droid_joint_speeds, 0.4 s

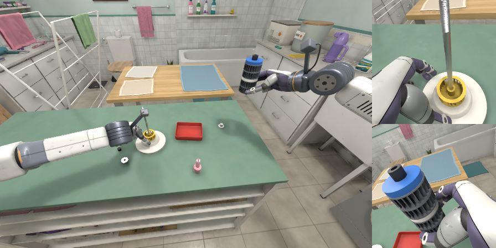R joints 74 76 -62 107 87 -41 71, 602 -286 1127, 27 77 -57, 94 -33 0, 49, tips 16 13 124, 24 77 125, 6 77 125, -10 43 56, -22 42 51. L joints 76 46 -91 111 33 -73 120, 600 153 897, 25 -35 -90, -82 -58 0, 80, tips 15 1 125, 24 -95 126, 6 -94 125, -10 -40 66, -21 -39 60. Torso joints 670. Base. Camera 133 -7 1388, 73 -7 -68, -9 -100 0

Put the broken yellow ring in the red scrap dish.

[0.12, 0.01, -0.14, 0.00, 0.02, 0.03, 0.00, 0.65, 0.000, 0.000, 0.000, 0.000, 0.000, 0.000, 0.000, 0.000, 0.000, 0.000, 0.000, 0.000, 0.000, 0.000, 0.000, 0.03, -0.16, -0.03, -0.15, 0.01, 0.00, 0.02, 0.27, 0.000, -0.009, 0.000, 0.000, 0.008, 0.000, 0.001, 0.015, 0.000, 0.000, 0.000, 0.000, 0.000, 0.000, 0.000, -0.002, 0.000, 0.000, 0.000]
